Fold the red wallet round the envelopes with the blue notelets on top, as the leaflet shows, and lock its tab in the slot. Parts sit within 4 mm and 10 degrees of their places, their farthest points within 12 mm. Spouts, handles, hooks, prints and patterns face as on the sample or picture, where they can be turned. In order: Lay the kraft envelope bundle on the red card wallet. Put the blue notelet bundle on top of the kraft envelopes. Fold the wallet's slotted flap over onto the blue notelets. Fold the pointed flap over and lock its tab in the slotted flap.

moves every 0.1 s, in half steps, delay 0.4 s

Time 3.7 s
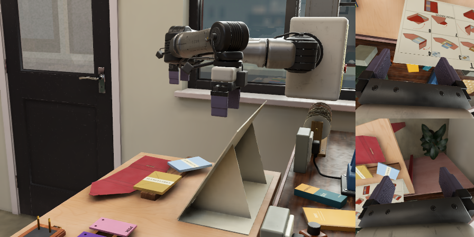C514 R501557638500600500540500591094e553522699 L529553488500600500540500591094e500519564

hold
B501500502
B503500506
B506500512
B510500519
B514500525
B518500531
B522500537
B526499543
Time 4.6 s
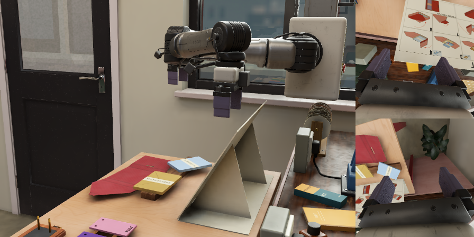C514 R498557635500600500537500593094e548522698 L531553486500600500538500593094e500519561

B530498548
B534497553
B538495559
B543492564
B547489568
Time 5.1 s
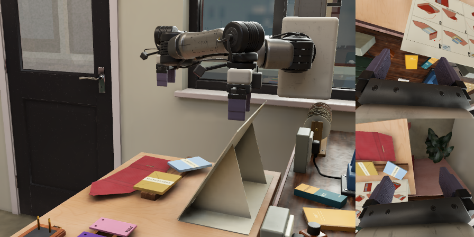C514 R484557621500600500524500597094e525522691 L538553479500600500524500597094e497519548

B551486571
B554482575
B557478578
B558473581
B560468583
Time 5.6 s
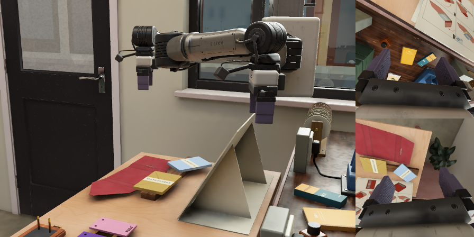C514 R465557599500600500501500600094e489522677 L550553473500600500501500600094e494519531

B561463586
B560458587
B558454588
B556450588
B552445588
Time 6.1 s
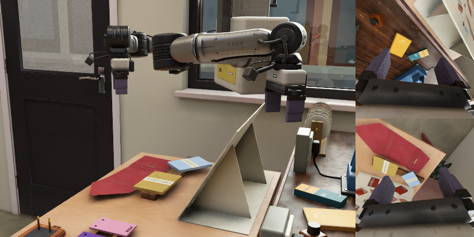C514 R446557576500600500471500596094e446522657 L564553480500600500471500596094e493519519

B548442588
B545441588
B540440587
B534439584
B528439582
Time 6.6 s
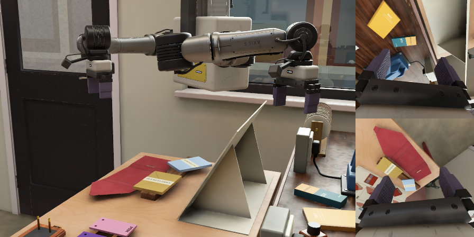C514 R434557558500600500442500582094e409522634 L577553505500600500442500582094e498519519

B524441580
B519444577
B514447573
B511450569
B508454565
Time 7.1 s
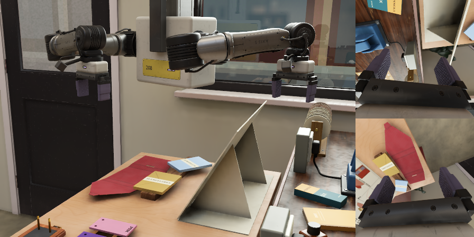C514 R433557549500600500420500560094e386522614 L585553542500600500420500560094e505519531

B504459561
B502463556
B501467551
B499472545
B498476540
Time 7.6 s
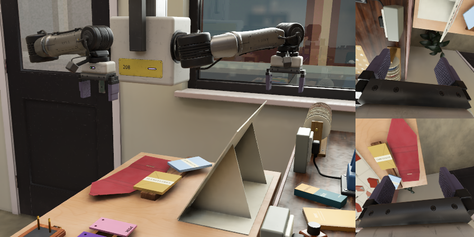C514 R439557548500600500408500539094e377522599 L588553578500600500408500539094e513519549

B499480534
B499484528
B498488522
B498492516
B499495509
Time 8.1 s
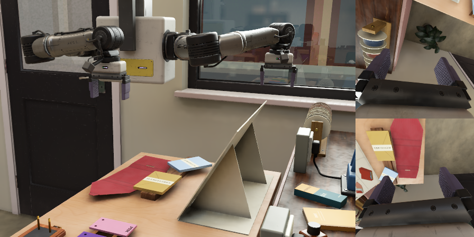C514 R447557551500600500403500524094e377522591 L589553605500600500403500524094e520519563

hold
hold
hold
hold
hold
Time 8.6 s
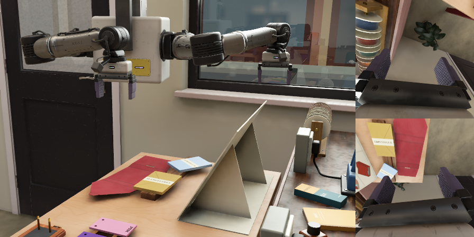C514 R450557552500600500402500519094e378522589 L589553613500600500402500519094e522519568

hold
R500502500
R504508501501498496500
R510516501501498490500
R516526502500496484500
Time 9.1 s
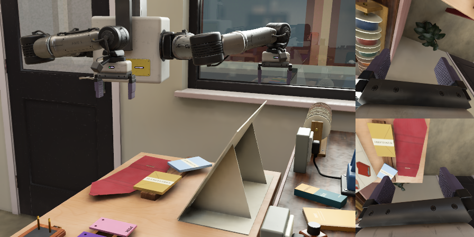C514 R450557552500600500402500519094e378522589 L589553613500600500402500519094e522519568

R520536503500496477500e486552505
R526544503502496469500e483566508
R530550506501496465500e482576512
R531552506498496460500e481586518
R531554506497498456500e477594525
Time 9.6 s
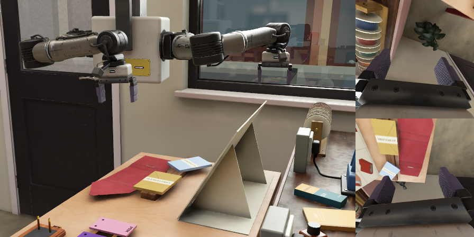C514 R453562552511599500402511516094e376529590 L589553613500600500402500519094e522519568

R530554506497502454500e479600532
R526552505495504453500e479604540
R521548505492506452500e479604550
R513546505490510452500e477604558
R505542503489514454500e479602567
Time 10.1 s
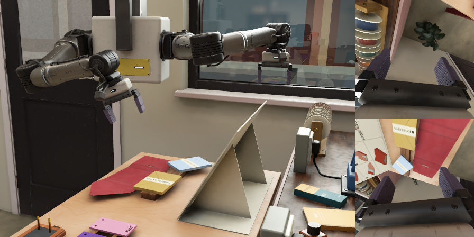C514 R461576554546589500412545514094e371551595 L589553613500600500402500519094e522519568

R495540503489518456500e482596572
R487536501488520460500e483588576
R479536501489522464500e484580578
R474532504487522470500e488570578
R470530505488522474500e489560576
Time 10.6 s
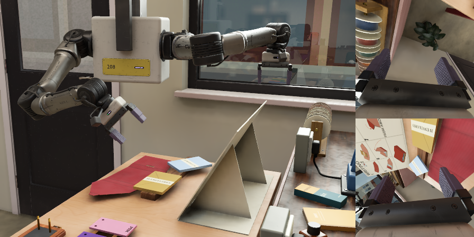C514 R463587555577562487440578516094e366578610 L589553613500600500402500519094e522519568

R468528504489522479500e490552570
R468524504490520483500e492542562
R472520505491516487500e492534554
R478516505492514490500
R483512504494510492500
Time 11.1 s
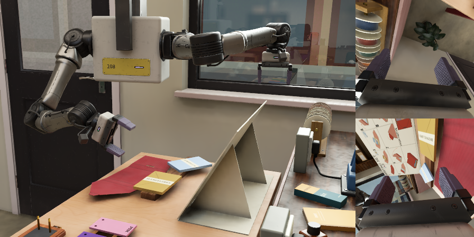C514 R456596555586537465466593516094e362595630 L589553613500600500402500519094e522519568

R489506503
R494502500498502500500
hold
hold
R502500500
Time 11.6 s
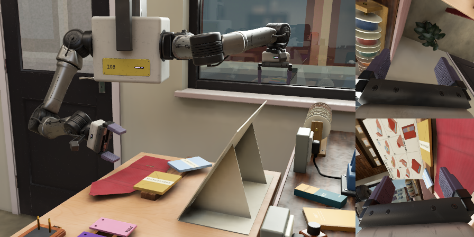C514 R451599557584528454476596513094e361601640 L589553613500600500402500519094e522519568

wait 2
L502496500502502499500
L503492503505504497500
L505490505510504494500
L505486505512506493500e492522498
L505482505517508492500e490526498
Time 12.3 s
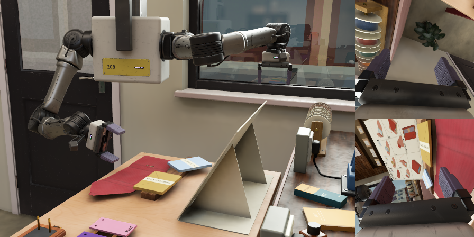C514 R451599557584528454476596513094e361601640 L589553613500600500402500519094e522519568

L507476504519510490500e492530500
Re503500503 L507472504521512489500e490536499
L507466504526514486500e489540501
L505464503529516485500e484544500
L504456499533516484500e483548502
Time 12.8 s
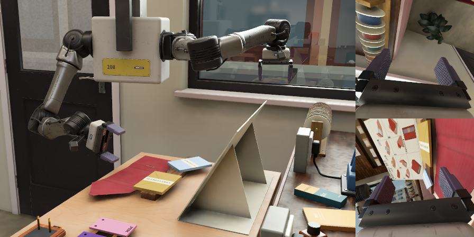C514 R451599557584528454476596513094e361601640 L590549615507599513403504526094e520524568

L500454492535518484500e484558506
L497450489539518483500e482560508
L492448483544520482500e479562511
L486446476546520481500e478566513
L477444467548520481500e479570517
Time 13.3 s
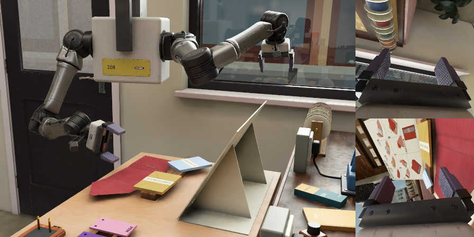C514 R451599557584528454476596513094e361602640 L592538614524590536409507541094e516536568

L469446459553522480500e478576523
L461446451557522479500e476580529
L451452442559522480500e477582535
L439460433561520479500e475584541
L426468425564520477500e475586549
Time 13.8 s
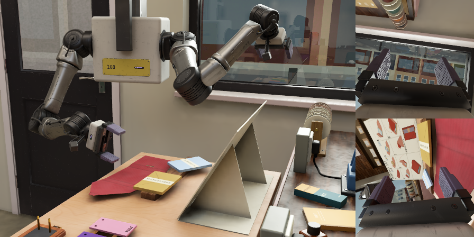C514 R451599557584528454476596513094e361602640 L587524607546562563419500559094e510554572

L411480421564520477500e473588555
L397492418566520476500e473588563
L384506414569518474500e475586572
L369520417570516470500e477584581
L353534421569514464500e482580586
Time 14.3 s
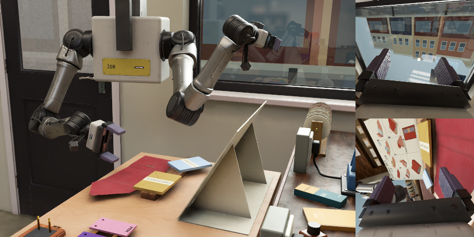C514 R451599557584528454476596513094e361601640 L569514589567512573430479568094e503576584

L335542427567512455500e494574589
L321546433562510442500e511564585
L311550439556508426500e536552575
L309554439553508406500e569538559
L321558431554512396500e602518538
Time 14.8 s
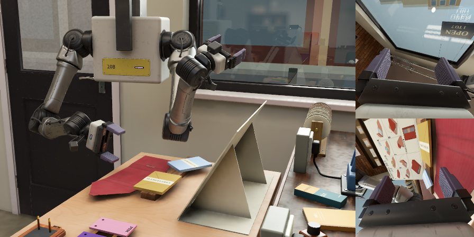C514 R451599557584528454476596513094e361601640 L533520568570450551429459558094e497597604

L351558421554512396500e618498514
L380552411555512405500e617478493
L399542410554514417500e603464477
L404536414553516429500e584456464
L400536423553518437500e565450455
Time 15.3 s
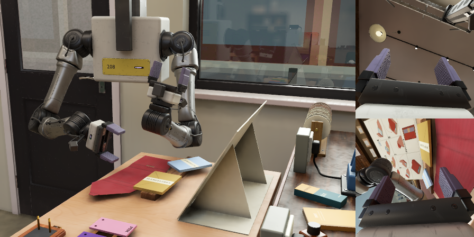C514 R451599557584528454476596513094e361601640 L487534550508401507415497553094e515605617

L394544431553520439500e551444447
L395554442555520440500e544438443
L403566450555518440500e538434442
L416578458556514442500e531430442
L433588464558510443500
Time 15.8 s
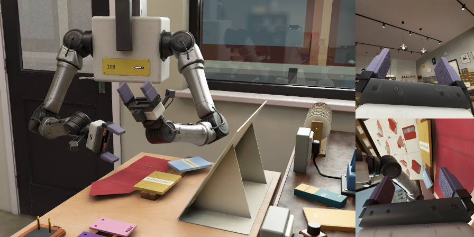C514 R451599557584528454476596513094e361601640 L460546530447422467431518570094e534594608

L450590471557506447500
L466586479558502451500
L476578490557498455500
L484572500556498459500e504426453
L492566508555496463500e499426456
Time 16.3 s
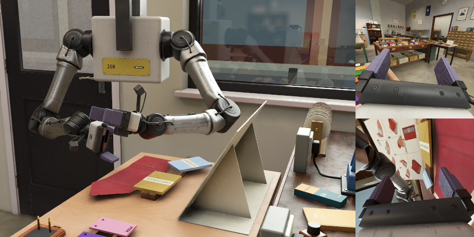C514 R451599557584528454476596513094e361601640 L439568520416480450448509585094e541577594

L498562514554494466500e496426460
L508556518552492468500e495426464
L519552521550490465500e494428467
L531546523546488464500e495428472
L544542524542486465500e496430476
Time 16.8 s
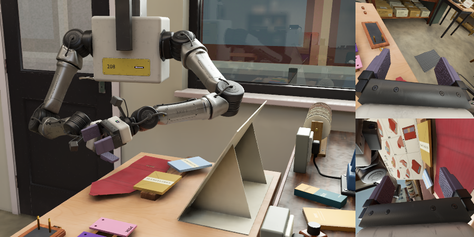C514 R451599557584528454476596513094e361601640 L435587520420536452444485582094e542559583

L552536522539484467500e495432480
L559530521538482466500e496436484
L563524518534480465500e499440489
L565520519531480467500e496444491
L567512519528480470500e498450493
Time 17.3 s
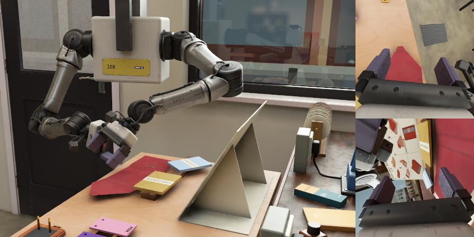C514 R451599557584528454476596513094e361602640 L444599526442574466429473565094e541541576

L565506519526480472500e499450496
Re498500500 L566502517522480472500e500454498
R500500500 L560498515519482476500e500458498
Re500498500 L556498514518482478500e500464500
L550494513518484480500e496468499
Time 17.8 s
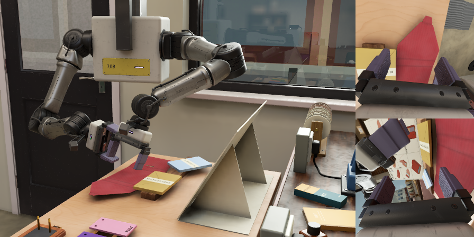C514 R451599557584528454476596513094e361601640 L462604531471594482412481543094e541527574

L546494512515486483500e501470502
L538492512510486486500e501472502
L532492510509488488500e501478502
L525494508509492490500e501484502
L519496505506494491500e498492500
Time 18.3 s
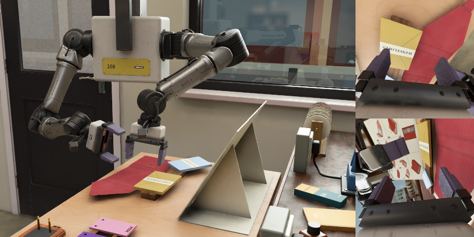C514 R451600557584528454476596513094e361602640 L476603535491599494404493527094e541517574

L512498503503496495500e498492500
L504498501
hold
hold
R502504499500500500484 L502504500500500500492
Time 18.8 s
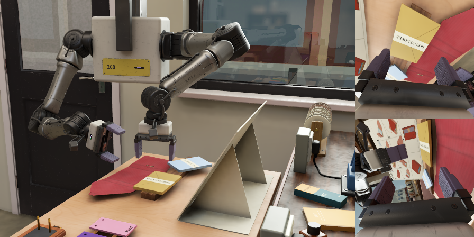C514 R451599557584528454476596513094e361601640 L482601537500600500402500519094e542513575

R512526495 L505526497e504532499
R523552491502500499468 L509552496500500500484e508552500
R529566491 L513566497e499552496
R527562492 L511562497
R516538494 L507538496
R505514497 L502514499
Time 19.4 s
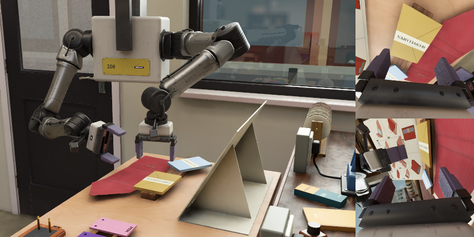C514 R452603556584528454476596513085e363602640 L483604536500600500402500519086e542519575

hold
hold
R500500500 L498514501
L497528503
L497530505
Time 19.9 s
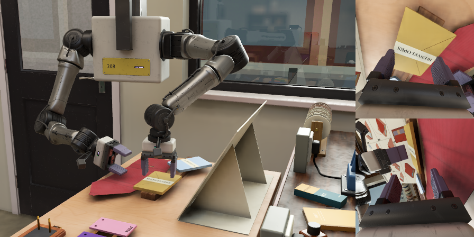C514 R457613554584527454476596514062e367603640 L485615536500600500402500519078e541524574

L500522502498506500500
L504512501498538500500
L506504500500572500500e502500500
L510504502500590498500
L507504504500594500500
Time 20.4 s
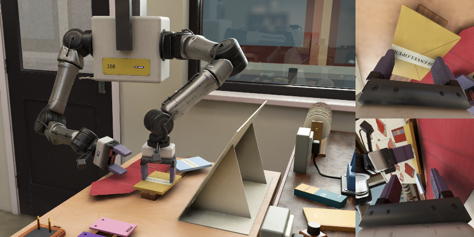C514 R457613554584528454476596514062e367603640 L484620536500600500402500520078e540527574

L507504504500596500500e504500501
L507504504500596500500e502496500
L507504504500596500500e515510508
L509504504500594500500e516520508
L510504502500594500500
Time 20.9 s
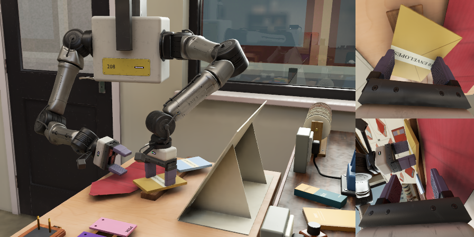C514 R457613554584528454476596514062e367603640 L486620536500600500442500581078e541527574

L509500504500588500500
L506480508500554500500
L508458517500514500504
L523450539500480500500e544462522
L538458568500460500508e562466532
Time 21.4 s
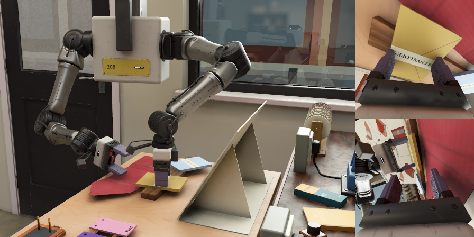C514 R457613554584528454476596514062e367603640 L488620537500600500521500598078e545529576

L550466587500450500500e576472548
L554470596500446500512e579480555
L552468596500444500500e583496565
R503500497 L552470596502444500504e586512576
R519500490 L554470596502444500500
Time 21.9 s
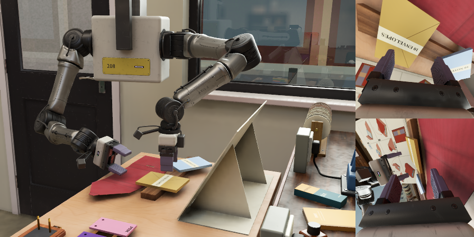C514 R457613554584528454476596514062e367603640 L495610550500600500506500600086e557522583

R537498485 L551470590502448500500
R547496477500502500500 L533480556500466500500
R543496476
R525496484
hold
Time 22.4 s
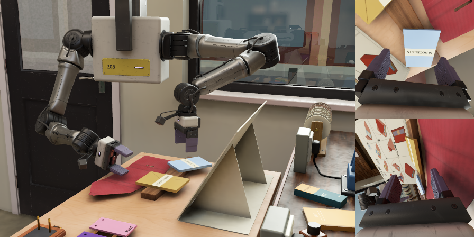C514 R460613553584528454476596514062e371603638 L509601575500600500458500591094e578522603

L500500502
hold
R502502499 L500500500
R513506489500496500500
R527512482500492500500
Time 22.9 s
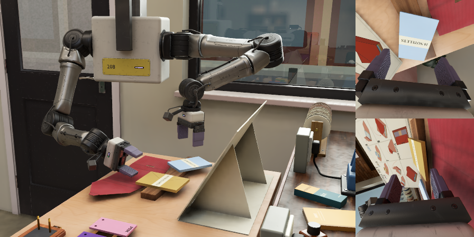C514 R466612550584528453476596514062e376602635 L510601577500600499453500588094e580522605

R535514478500492500500
R534512480500494500500
R529510485500496500500
R524508488
R522506487
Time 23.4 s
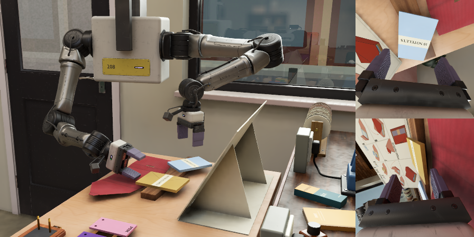C514 R471615546586528457476596513062e380600631 L510601577500600499453500588094e580523605

R521504489
R514502493
hold
hold
R498500500500500500460
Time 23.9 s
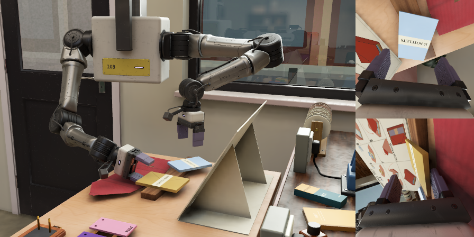C514 R478617543587528458476596513062e388598627 L510601577500600499453500588094e580523605

R500500500500500500460
R500500500500500500460
hold
hold
R500500500500500500460
R500500500500500500462
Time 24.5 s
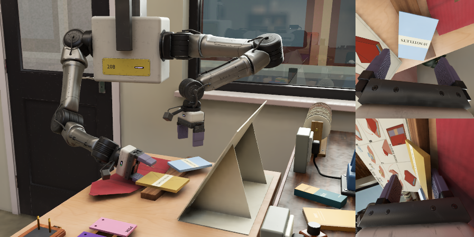C514 R478617543587528458475596513062e389598627 L510601577500600499453500588094e580523605

hold
hold
hold
hold
R500500500500500500497
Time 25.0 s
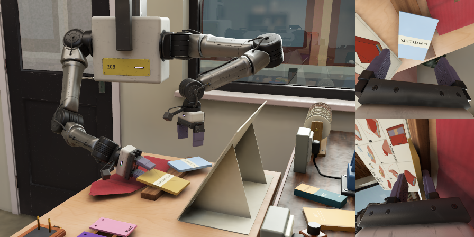C514 R478617543587528458475596513023e389598627 L510601577500600499453500588094e580523605

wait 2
R500496500
R495478503
R488460507
R474460522
R461472540500502500500e444514527
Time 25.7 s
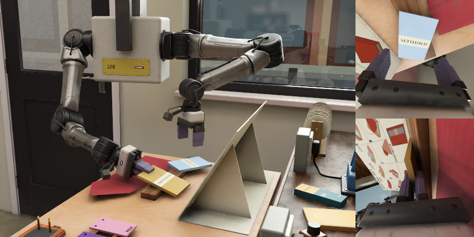C514 R478617543587528458475596513008e388598627 L510601577500600499453500588094e580523605

R448486557500504500500e435522545
R439494567500504500500
R437496570500504500500
R437498568500504498500 L500504500
R445504560499504498500 L501526502495500497500
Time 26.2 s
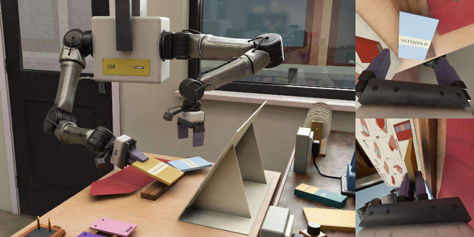C514 R470609550586528457475596513008e377600632 L510601577500600499453500588094e580522605

R457514549498504500500 L501552502489500493500
R472528528500502500500 L499566504485500492500
R484538513 L500562502485500492500
R495526503 L500538500
R500510500 L502512500497500497500
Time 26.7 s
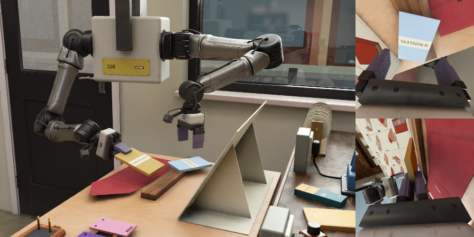C514 R455609567584528453476596514008e362606649 L510606578502600496453505588094e579525604

L502500500
hold
L498502500
R500502500 L498514500
R502506500 L500524500
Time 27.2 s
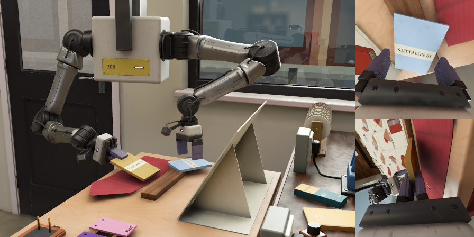C514 R453615568584528453476596514008e360606651 L510614578506599489453512587094e577529601

R502508500 L502526500
R502508500 L500520498
R502508500 L503512495
R502506500 L504504491
R500504500 L504504493505500503500
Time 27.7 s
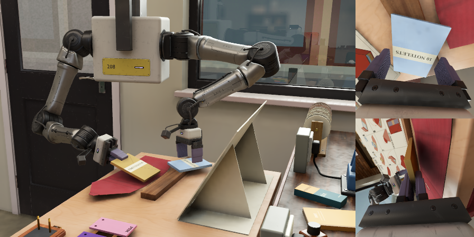C514 R454616568584528453476596514008e360606651 L510618578506599489453512587094e575531600

R500504500 L501508496511500507500
L500510498515500508500
R500502500 L500508500515500508500
L500504500
hold
